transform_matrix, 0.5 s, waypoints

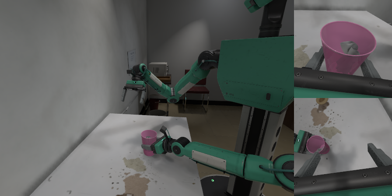R 477 -477 273, 51 35 -79, 56 -83 -1, 110. L 471 -322 64, 21 -92 -32, -97 -22 1, 75. Camera 897 254 553, -56 -77 -30, -81 59 -1
right matrix: 0.655 0.556 0.512 0.477 0.434 -0.831 0.347 -0.477 0.618 -0.006 -0.786 0.273; gripper: 0.110
left matrix: 0.080 -0.975 0.209 0.471 -0.315 -0.224 -0.922 -0.322 0.946 0.008 -0.325 0.064; gripper: 0.075

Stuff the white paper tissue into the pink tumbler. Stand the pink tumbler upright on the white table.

right matrix: 0.654 0.558 0.511 0.477 0.439 -0.830 0.344 -0.478 0.616 0.000 -0.788 0.273
left matrix: 0.085 -0.975 0.208 0.471 -0.319 -0.224 -0.921 -0.322 0.944 0.012 -0.330 0.062; gripper: 0.110
